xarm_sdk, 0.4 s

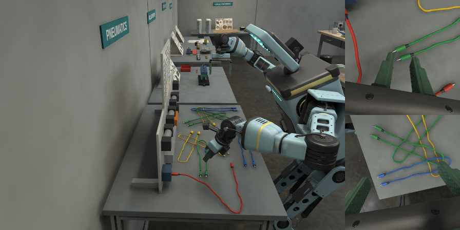R 404 -415 286, 2 25 -97, 100 -4 1, 110. L 515 307 111, 40 -30 -86, -60 -80 0, 26. Base. Camera 595 1331 761, 6 -91 -40, -100 -6 -2
right.set_servo_cartesian([404.5, -414.8, 285.5, 179.4, -14.3, 87.9])
right.set_gripper_position(850)
left.set_servo_cartesian([515.3, 307.3, 110.6, -179.8, -30.2, -37.2])
left.set_gripper_position(203)
base.move(0.0, 0.0, 0.0)

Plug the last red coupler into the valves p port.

right.set_servo_cartesian([404.6, -414.9, 285.3, 179.4, -14.3, 87.9])
left.set_servo_cartesian([431.9, 249.2, 106.3, -180.2, -30.4, -73.8])
base.move(0.1, 0.0, 0.0)
